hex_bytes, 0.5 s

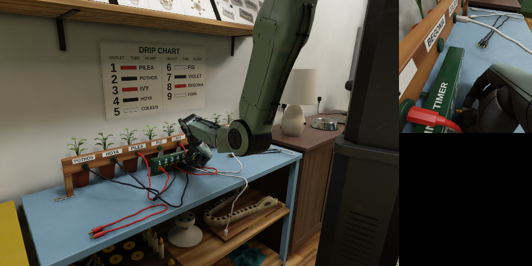R -28 467 1088, -41 87 26, 83 25 49, 0, tips 15 44 127, 25 67 131, 8 54 76, -13 52 67. Base. Camera 1263, 0 28 96, 100 -1 0

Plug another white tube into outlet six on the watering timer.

79B81579A87271472BFFF800800800800800800800800800800800800804800802
